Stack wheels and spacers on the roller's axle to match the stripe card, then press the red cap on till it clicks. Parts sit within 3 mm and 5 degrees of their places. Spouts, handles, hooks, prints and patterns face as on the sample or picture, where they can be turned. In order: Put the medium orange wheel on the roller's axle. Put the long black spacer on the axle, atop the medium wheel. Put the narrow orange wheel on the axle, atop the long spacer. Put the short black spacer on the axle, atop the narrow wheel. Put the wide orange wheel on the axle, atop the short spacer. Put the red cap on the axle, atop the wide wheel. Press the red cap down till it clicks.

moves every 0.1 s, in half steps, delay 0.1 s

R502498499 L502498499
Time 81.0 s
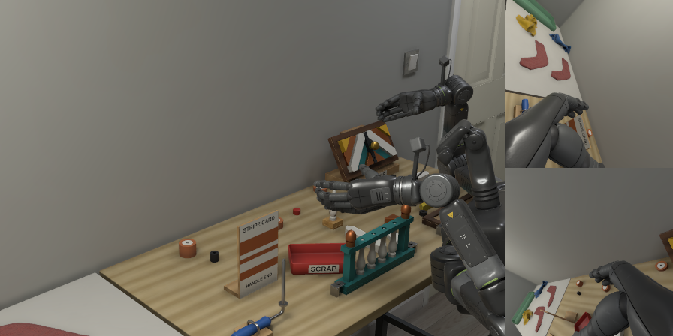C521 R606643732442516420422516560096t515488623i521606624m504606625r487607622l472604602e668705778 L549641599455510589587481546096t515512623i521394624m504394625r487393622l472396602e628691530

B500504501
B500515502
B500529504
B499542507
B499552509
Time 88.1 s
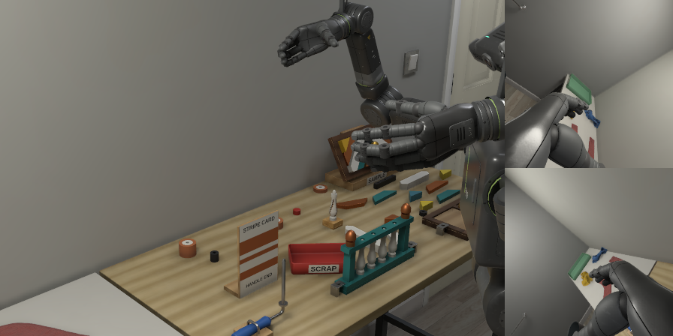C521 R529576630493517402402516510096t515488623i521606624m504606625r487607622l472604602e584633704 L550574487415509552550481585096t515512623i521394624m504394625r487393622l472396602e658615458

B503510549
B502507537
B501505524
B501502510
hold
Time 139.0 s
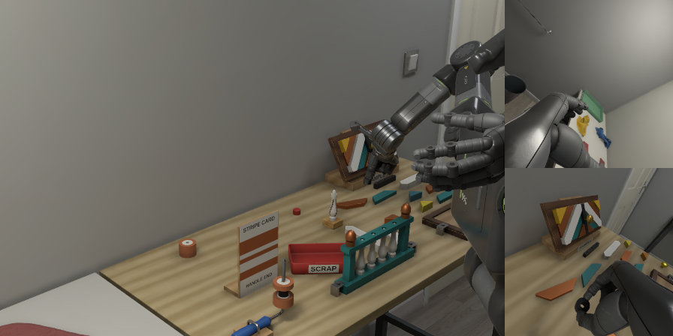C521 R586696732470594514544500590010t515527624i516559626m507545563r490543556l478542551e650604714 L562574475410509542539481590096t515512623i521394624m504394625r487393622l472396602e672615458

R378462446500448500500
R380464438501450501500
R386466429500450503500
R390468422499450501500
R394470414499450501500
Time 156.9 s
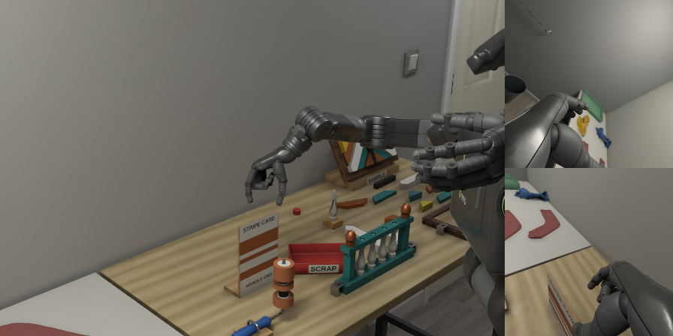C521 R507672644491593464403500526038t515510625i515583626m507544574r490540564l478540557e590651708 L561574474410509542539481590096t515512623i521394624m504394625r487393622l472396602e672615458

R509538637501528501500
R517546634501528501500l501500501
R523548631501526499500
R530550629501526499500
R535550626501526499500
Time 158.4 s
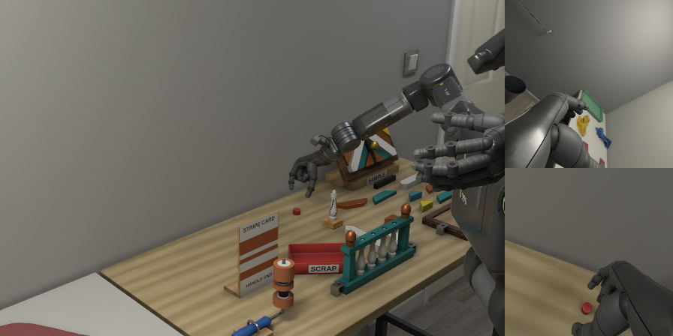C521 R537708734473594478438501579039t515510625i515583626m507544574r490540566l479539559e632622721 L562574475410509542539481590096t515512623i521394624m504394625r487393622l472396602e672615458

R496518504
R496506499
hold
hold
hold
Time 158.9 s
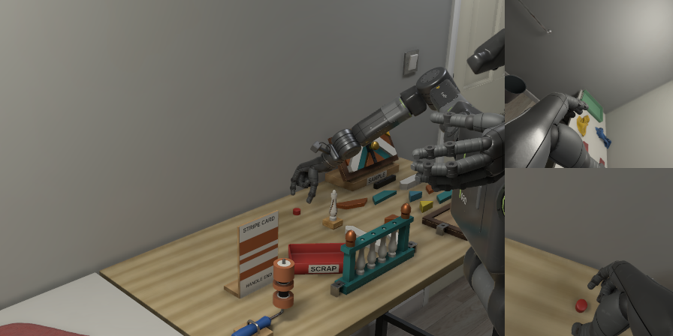C521 R538713737473594479439501580039t515510625i515583626m507544574r490540566l479539559e630624721 L561574475410509542539481590096t515512623i521394624m504394625r487393622l472396602e672615458

hold
R497498497
R498498496
hold
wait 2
R494506503t500504500i500495500
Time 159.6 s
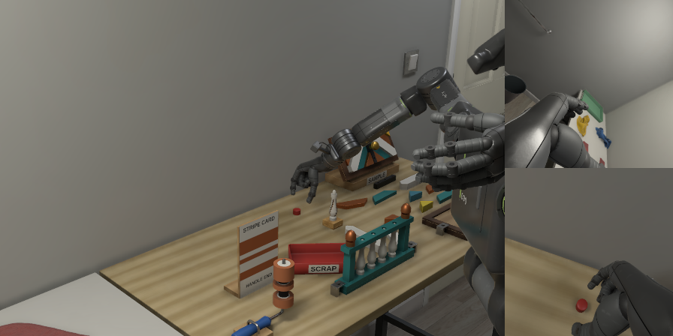C521 R538713736473594479440500580039t515510625i515583626m507544574r490540566l479539559e630624721 L561574475410509542539481590096t515512623i521394624m504394625r487393622l472396602e672615458

R489514509
R485528516i500495500
R484538518501500501500t500503500i500495500
R488544513t500504500i500494500
R493544507i500494500
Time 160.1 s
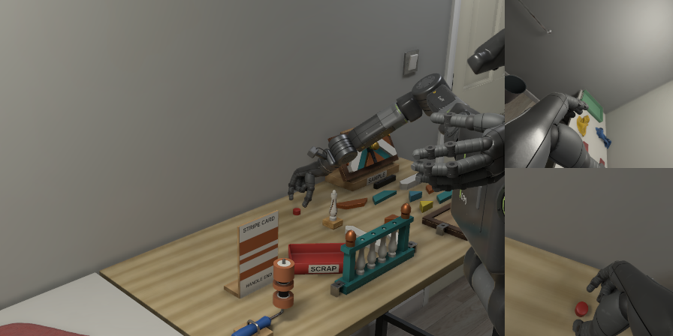C521 R535719739473594479439500580030t515515625i515575626m507544574r490540566l479539559e628629721 L561574475410510542539481590096t515512623i521394624m504394625r487393622l472396602e672615458

R497536503t500504500i500494500
R497526500t500505500i500494500
Rt500505500i500494500
R499504499t500506500i500494500
Rt500506500i500494500
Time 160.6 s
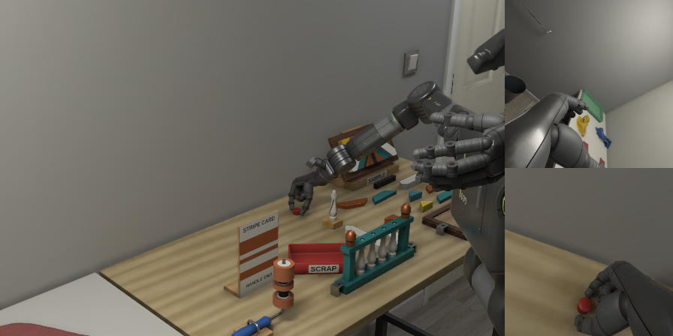C521 R535726740473594480439500580018t515522625i515565626m507544574r490540566l479539559e625634721 L561574475410509542539481590096t515512623i521394624m504394625r487393622l472396602e672615458

Rt500506500i500494500
Rt500506500i501493500
Rt500503499i500496499
Rt501509498i502491497m500500499r500500498l500500499
Rt501514496i502487495m500500497r500500497l500500497
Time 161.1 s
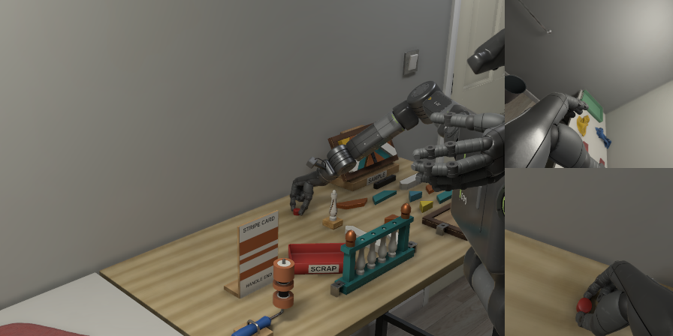C521 R535726740473594480439500580012t515526625i515561626m507544574r490540566l479539559e625634721 L561574475410509542539481590096t515512623i521394624m504394625r487393622l472396602e672615458

Rt501516496i502486495r500500497
Rt501517496i502485495m500500497r500500497l501500497
Rm500500497r500500497
Rm500500497r500500497l501501498
Rm500500497r500500497l500500498
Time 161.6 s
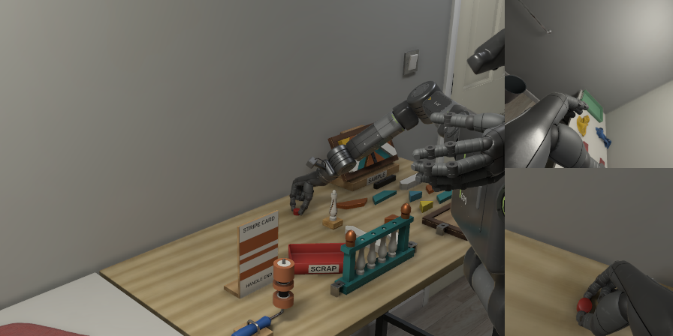C521 R535726740473594480439500580010t515527625i515560626m507544569r490540561l479540555e625634721 L561574475410509542539481590096t515512623i521394624m504394625r487393622l472396602e672615458

R497492500
R497478500t502516495m500500497r500501497l500500498
R494456495
R491430483500498500500m500500497l500501498
R479420455500492500500
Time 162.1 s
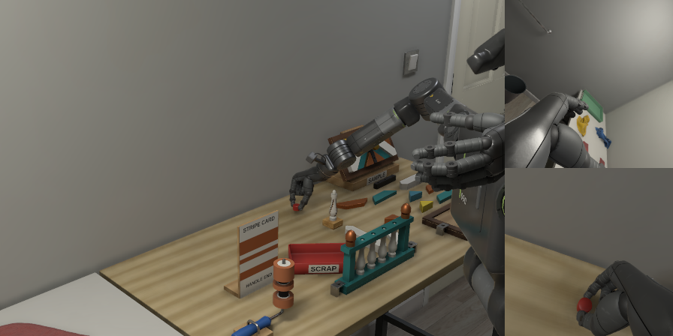C521 R534720739473594480440500580010t515528624i515560626m507544565r490541558l479540552e626632721 L561574475410510542539481590096t515512623i521394624m504394625r487393622l472396602e672615458

R462424421500486500500m500501498r499501499l500501499
R450434390500480500500
R445438377499478499500
R448440374499476499500r500502499
R455442373500476500500
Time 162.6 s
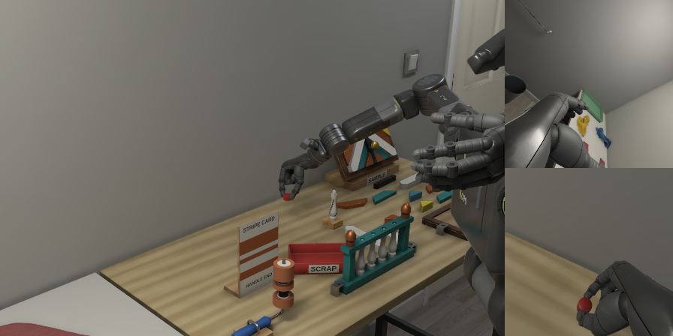C521 R525703717476594476429500570010t515528624i515560626m507545563r490542557l478541551e627629721 L561574475409510541539481590096t515512623i521394624m504394625r487393622l472396602e672615458

R459442371500476500500
R463442370499476501500
R466442370499474501500e450540492
R470440368500474500500e439538487
R473438368500474500500
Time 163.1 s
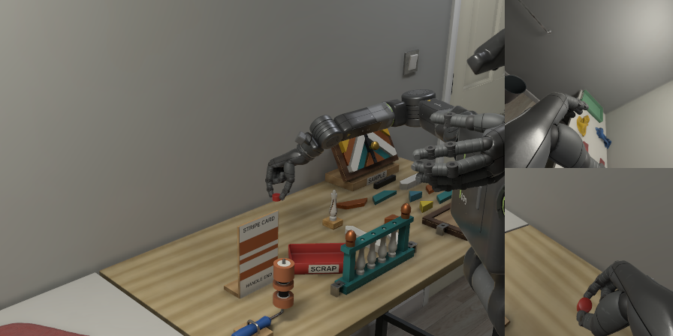C521 R516688684481594471416499554010t515528624i515560626m507545563r490543556l478541551e618638720 L562574475410509541539481590096t515512623i521394624m504394625r487393622l472396602e672615458

R478440368499474499500
R483442369499474499500
R487442367500474500500
R491452363500474500500
R494472360500472500500
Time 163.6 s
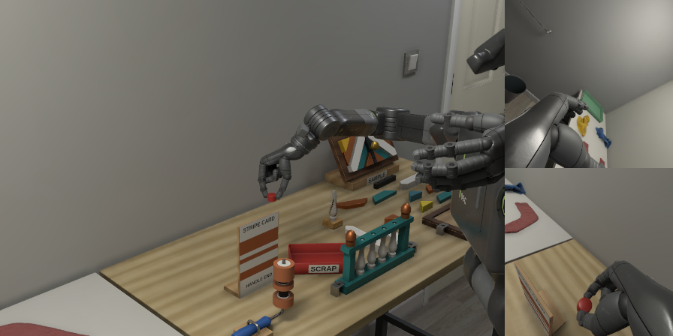C521 R512673651488594468406499534010t515528624i515560626m507545563r490543556l478541551e598647713 L561574475410509541539481590096t515512623i521394624m504394625r487393622l472396602e672615458

R499492357500472500500
R504508356499472499500
R509518358497472500500
R512520361499472501500t503515496i503484494
R515524372500474500500
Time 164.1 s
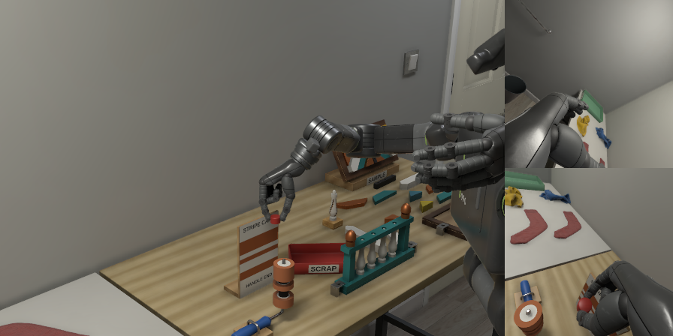C521 R513673615496594466400500510010t515528624i515560626m507545563r490543556l478541551e576655697 L561574474409510541539481590096t515512623i521394624m504394625r487393622l472396602e672615458

R515526393500478500500
R512530426497486500500
R507530463497492500500
R503524491
R500512503500500500500
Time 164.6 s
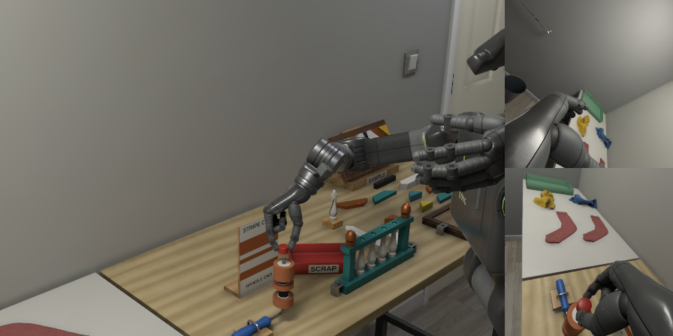C521 R517681594501594465400500496011t516527624i516560626m507545563r490543556l478541551e567661683 L561574474410509542539481590096t515512623i521394624m504394625r487393622l472396602e672615458

hold
R499500501
hold
hold
hold
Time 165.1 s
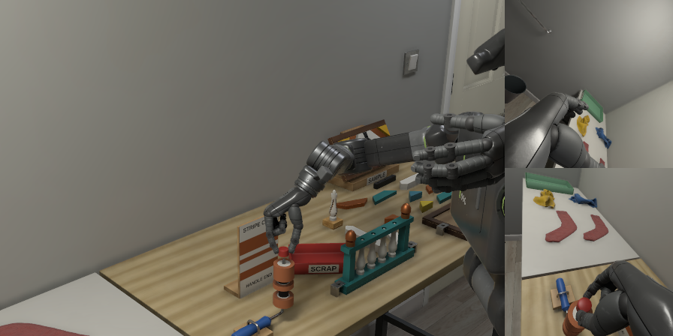C521 R517681594501594466400500496011t516527624i516560626m507545563r490543556l478541551e567661683 L561574474410509542539481590096t515512623i521394624m504394625r487393622l472396602e672615458

R499500504
R499500507
hold
hold
hold
R500504503
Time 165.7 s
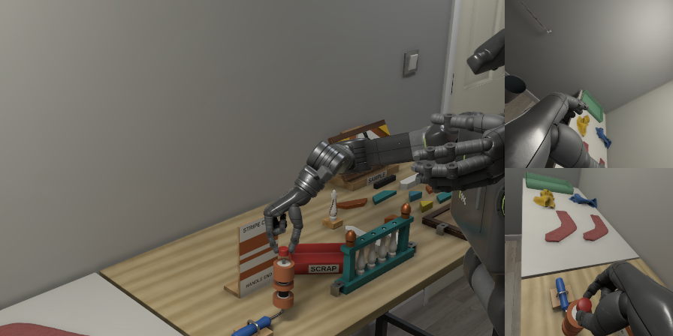C521 R517681595501594465400500496011t516527624i516560626m507545563r490543556l478541551e567661684 L561574474410509542539481590096t515512623i521394624m504394625r487393622l472396602e672615458

R501508501501500501500
R501510501
R501510501501500501500
R500510503
R499512501
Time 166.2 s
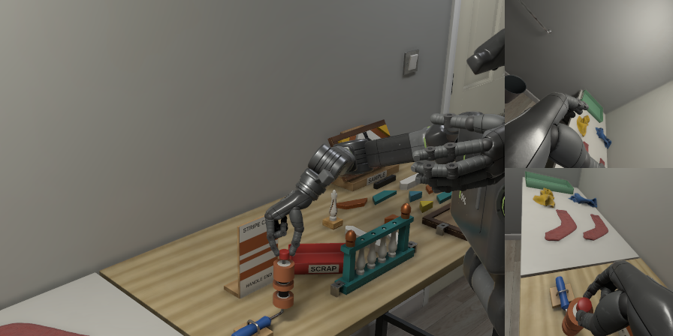C521 R517683595500594466400499496011t516527624i516560626m507545563r490543556l478541551e568662684 L561574474410509542539481590096t515512623i521394624m504394625r487393622l472396602e672615458

R499514501
R499514501
hold
hold
hold
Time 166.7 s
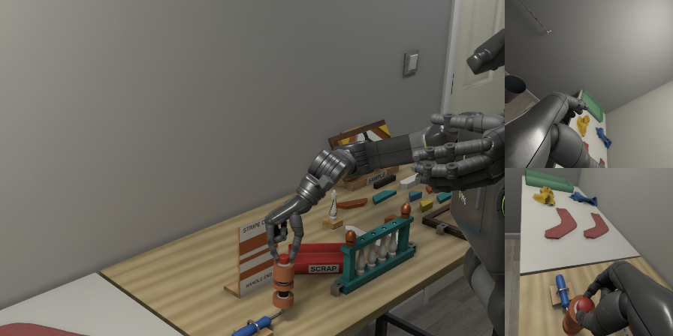C521 R517686595500594467400499496011t516527624i516560626m507545563r490543556l478541551e569663684 L561574474410509542539481590096t515512623i521394624m504394625r487393622l472396602e672615458

Rt501512497i501488496
Rt500504499i500496499
R500500503500502500500t500499500i500501500
R500498503t500499500
R499488501t500498500i500501500
R501478501t500498500i500502500
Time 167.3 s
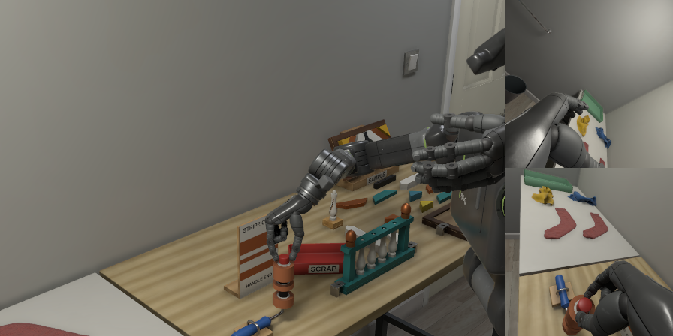C521 R517686595500594467400499497013t516526625i516562626m507545563r490543556l478541551e569663684 L561574474410509542539481590096t515512623i521394624m504394625r487393622l472396602e672615458

R513474501500498500500t500495500i500507500m500500502r500499501l500499501
R527478500t500496500i500507499m500501504r500499502l501498503
R531488502t500499500m499499505r500498506l501498505
R528496502t500502500m499500506r500499504l500499504
R517500502m500499505l500500502
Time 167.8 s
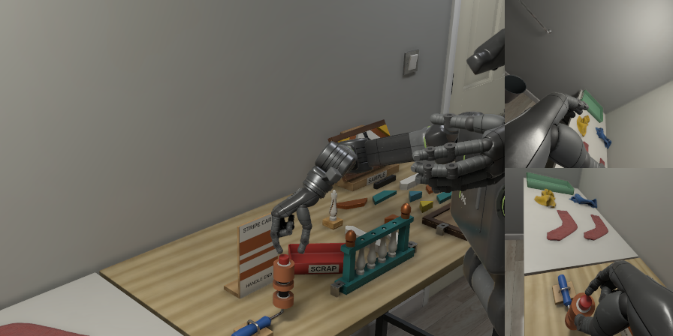C521 R522681594500594467400498496021t515521624i516569625m507545567r490541559l479539554e568661684 L561574474410509542539481590096t515512623i521394624m504394625r487393622l472396602e672615458

Rm500500502r500498503l500500502
Rm500500502r500498503
Rt499500500m500500502r500499503
Rl501500502
R497502503r500501501
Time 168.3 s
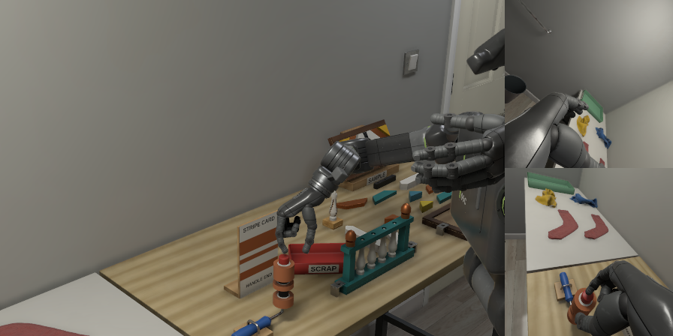C521 R524681594500594467400499496019t515524624i516570625m506545573r490539564l478539558e568661685 L561574474410509542539481590096t515512623i521394624m504394625r487393622l472396602e672615458

R497506503m500499501r500501501
R496510504r500501501l500500501
R497510503m500499501
R497512503
R499512501i499500500
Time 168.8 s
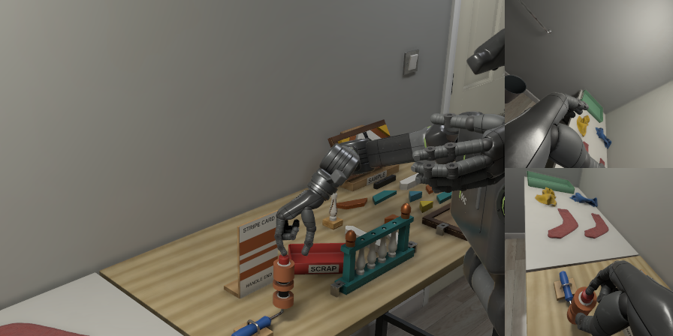C521 R524683594500594467400498496018t515524624i516570625m506543574r490540566l479539560e569662685 L561574474410509542539481590096t515512623i521394624m504394625r487393622l472396602e672615458

R500516503
R500520503
R500524503i499501501
R500530503
R501534501503500494500
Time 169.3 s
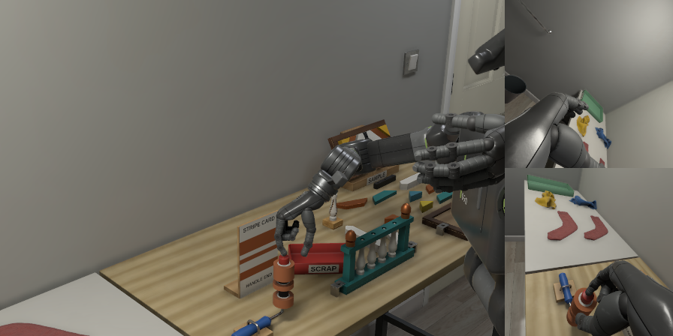C521 R523684594498594466400496496017t515523624i516569625m506543574r490540566l479539560e570663685 L562574474409509542539481590096t515512623i521394624m504394625r487393622l472396602e672615458

R503536503
R503542503i498503502
R503546503i498504502
R503550503
R496502502501500499500i498506502
